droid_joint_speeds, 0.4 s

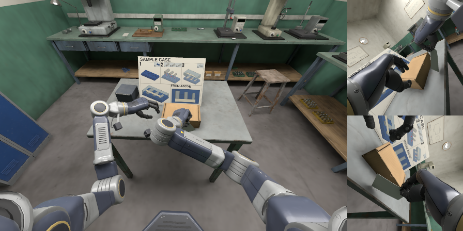R joints -1 47 -64 94 -19 -110 41, 513 -42 113, 24 -51 -83, 97 4 25, 0, tips 16 41 124, 23 49 125, 6 50 125, -10 43 56, -22 42 51. L joints 10 31 7 85 65 -87 -62, 561 120 127, 28 -50 -82, -41 71 -57, 30, tips 15 -24 124, 24 -69 125, 7 -69 125, -10 -41 66, -21 -39 59. Torso joints 552. Base. Camera 114 4 593, 68 2 -73, 3 -100 0

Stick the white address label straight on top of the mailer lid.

[0.26, -0.10, 0.16, 0.42, 0.19, 0.07, 0.10, 1.00, 0.000, 0.000, 0.000, 0.000, 0.000, 0.000, 0.000, 0.000, 0.000, 0.000, 0.000, 0.000, 0.000, 0.000, 0.000, 0.00, 0.00, 0.00, 0.00, 0.00, 0.00, 0.00, 0.69, 0.000, 0.000, 0.000, 0.000, 0.000, 0.000, 0.000, 0.000, 0.000, 0.000, 0.000, 0.000, 0.000, 0.000, 0.000, 0.001, 0.000, 0.000, 0.000]
